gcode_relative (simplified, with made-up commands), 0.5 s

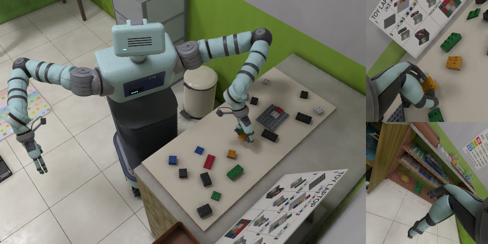R 264 -498 823, 0 1 -100, 100 0 0, 81, tips 13 -10 103, 18 89 104, 3 90 105. L 519 292 867, -3 -1 -100, -96 -29 4, 17, tips 15 -18 91, 14 -58 91, 5 -37 56. Base. Camera 1049 -216 1892, -55 24 -80, 41 91 0

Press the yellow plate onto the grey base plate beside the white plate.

T1 G91 G1 X-0.1 Y0.4 Z0.2
T2 G91 G1 X-29.3 Y114.8 Z0.6 A-0.2 B0.4 C2.6 S14.0
